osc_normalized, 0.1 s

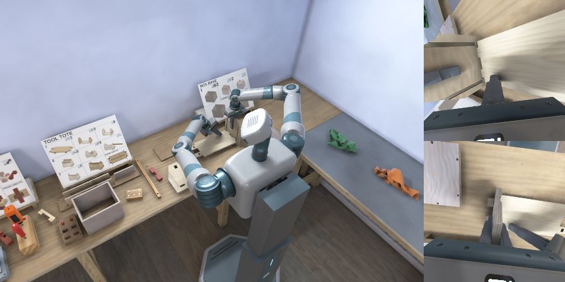R 626 -345 981, 0 -1 -100, 5 100 -1, 12. L 673 -271 912, -4 -65 -76, 3 76 -65, 0. Base. Camera -495 649 2342, 57 -41 -71, -57 -82 3

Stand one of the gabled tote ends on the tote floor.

[-0.001, 0.008, 0.000, 0.000, 0.000, 0.000, 1.00, 0.000, 0.000, 0.000, 0.000, 0.000, 0.000, 1.00, 0.000, 0.000, 0.000]
